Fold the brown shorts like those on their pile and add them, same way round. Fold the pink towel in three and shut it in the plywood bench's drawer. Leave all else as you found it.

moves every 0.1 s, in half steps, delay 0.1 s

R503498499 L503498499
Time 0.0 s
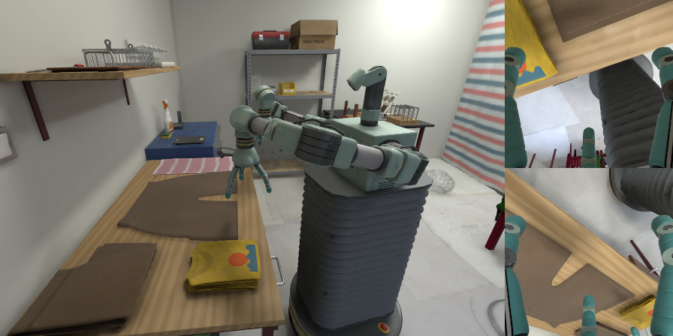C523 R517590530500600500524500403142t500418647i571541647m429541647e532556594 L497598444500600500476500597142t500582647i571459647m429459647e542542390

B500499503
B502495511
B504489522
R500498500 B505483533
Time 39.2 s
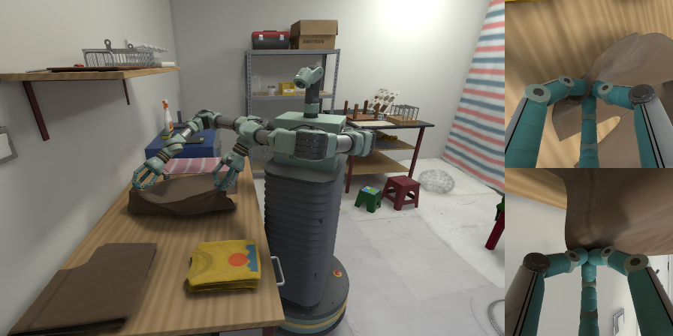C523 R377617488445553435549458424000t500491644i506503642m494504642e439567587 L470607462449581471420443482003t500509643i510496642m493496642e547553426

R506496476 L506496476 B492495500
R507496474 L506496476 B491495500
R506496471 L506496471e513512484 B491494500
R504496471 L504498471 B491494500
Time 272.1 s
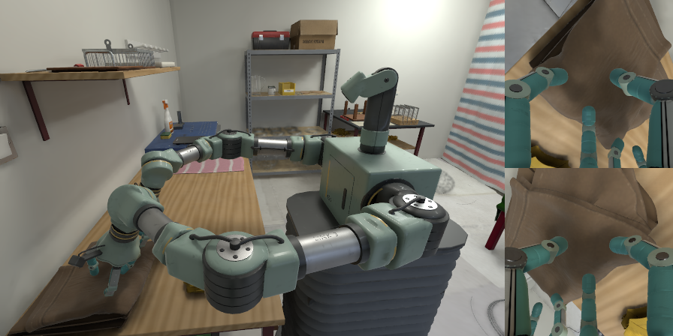C523 R412617401459591489588542523054t500464646i530518646m470517646e483563461 L413618364457590504410456507055t500536647i531482647m469482646e496568321

R503530499 L503528499
R503534499 L503534499
R502536501 L502538501
R504538502 L502540501
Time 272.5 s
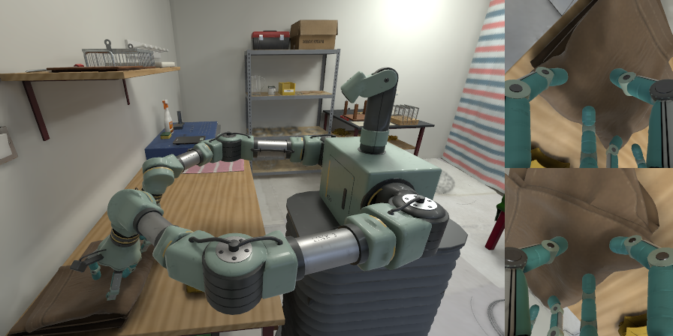C523 R412622401459591489587542524054t500464646i531518646m470517646e483567461 L413622364457590504410457507055t500536647i531482647m469482646e496571321

R504534502 L502538501
R504524502 L504526500
L504514500
hold
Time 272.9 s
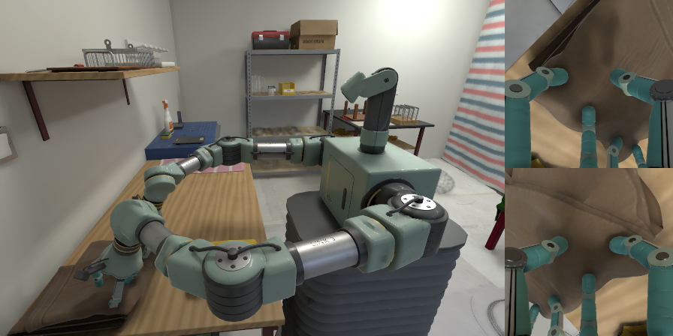C523 R412627401459591489587542524054t500464646i530518646m470517646e483570461 L413628364457590504410457507055t500536647i531482647m469482646e496574321

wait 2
Lm500500501
hold
L502500501
Lm500499500
hold
L502498501
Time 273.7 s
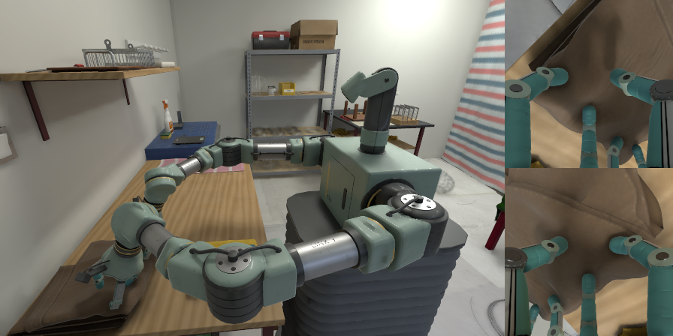C523 R412628401459591489587542524054t500464646i530518646m470517646e483570461 L413629364457590504410457507055t500536647i531482647m470483647e496574321

hold
L502498501
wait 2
R502500501 L502500501
R502504501 L502504501m499498501
R502508501 L502506501
R502510501 L502508501
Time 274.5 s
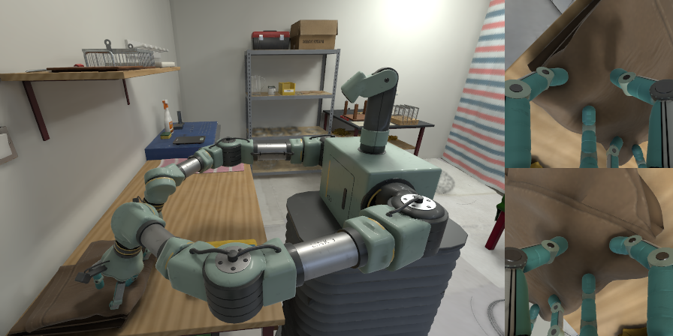C523 R412629401459591489587542524054t500464646i530518646m470517646e483570461 L413629364457590504410457507055t500536647i531482647m469482647e496575321

R504510502 Lm499499500
R504512502 L502506501
R504514502i501500501m499501501 L502508501
R502514501
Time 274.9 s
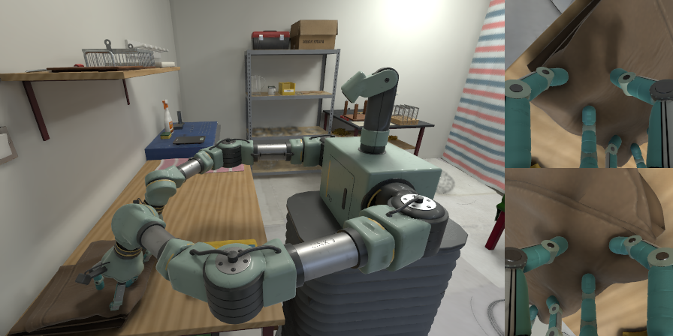C523 R412630401459591489587543524054t500464646i530517646m470517646e483571461 L413630365457590504410457507055t500536647i531483647m470483646e496575321

R502514501i501501501m499502501 L503508499
L503508499m498498501
Ri502502501 L502510501i500499500m498497501
R502512501m498503501 L502510501
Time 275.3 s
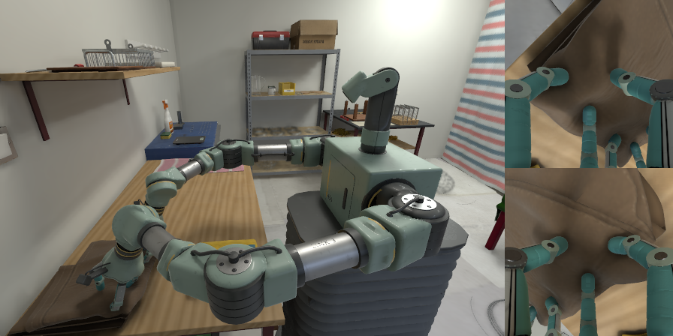C523 R412631401459590489587543524053t500464646i530516646m470516646e483572461 L413630364457590504410457507054t500536647i530483647m470483646e496576321

Ri502503501m498504501 L502510501
R502514501 L502510501m498496501
Rm498505501 L502512501
Ri503504502 Li501498500
L500512500m498495502
Ri503505502m497506502 L500512500
Li501497501m497494502
